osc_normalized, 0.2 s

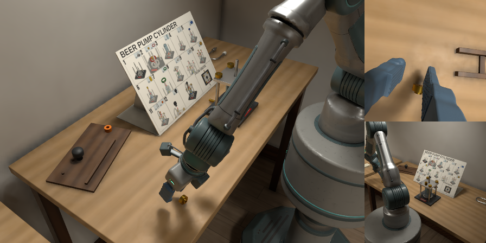R 270 512 49, 41 -6 -91, -6 -100 4, 31. Base. Camera -100 908 695, 52 -58 -62, -75 -66 0

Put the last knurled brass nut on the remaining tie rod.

[0.012, 0.020, -0.024, 0.033, 0.168, 0.004, 0.30, 0.000, 0.000, 0.000]
